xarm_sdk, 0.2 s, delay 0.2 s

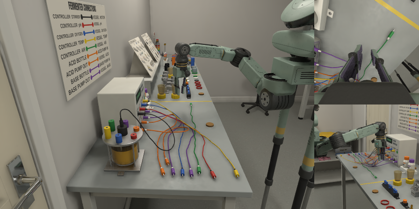R 669 -234 128, 5 -4 -100, -89 -45 -3, 24. Base. Camera 692 969 528, 9 -92 -37, -100 -8 -4
arm.set_servo_cartesian([668.7, -234.2, 128.1, -178.5, -3.4, -63.2])
arm.set_gripper_position(170)
base.move(0.0, 0.0, 0.0)

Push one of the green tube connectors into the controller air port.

arm.set_servo_cartesian([599.5, -296.3, 82.9, -180.0, -6.8, -90.9])
base.move(0.2, 0.0, 0.0)
